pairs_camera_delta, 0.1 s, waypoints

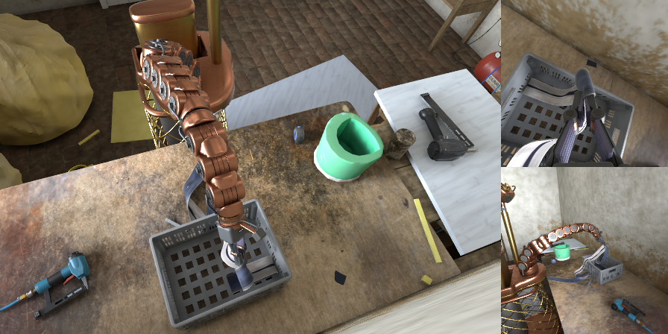R -27 259 899, 16 90 41, -62 41 -67, 2. Camera 1236, 4 -50 -87

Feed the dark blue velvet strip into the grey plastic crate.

position x=-2 y=+25 z=+43 rotation rx=+3.4 ry=-0.8 rz=+0.6 grip=-2
